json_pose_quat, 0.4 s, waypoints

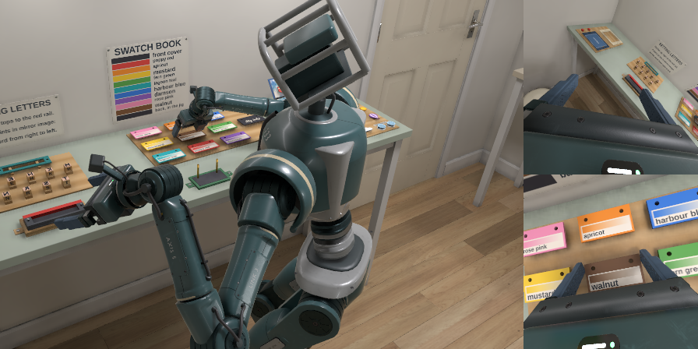R 570 -388 30, 46 -31 -83, -55 -84 1, 99. L 367 429 315, 88 0 -48, 9 -98 17, 110. Base. Camera -222 1080 934, 27 -79 -54, -93 -37 7
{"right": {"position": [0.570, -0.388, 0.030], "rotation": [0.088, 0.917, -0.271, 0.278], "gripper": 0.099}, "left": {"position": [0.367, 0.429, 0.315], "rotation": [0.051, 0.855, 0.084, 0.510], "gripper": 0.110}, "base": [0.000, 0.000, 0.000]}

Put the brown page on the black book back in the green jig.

{"right": {"position": [0.565, -0.382, 0.086], "rotation": [0.089, 0.916, -0.275, 0.278], "gripper": 0.086}}
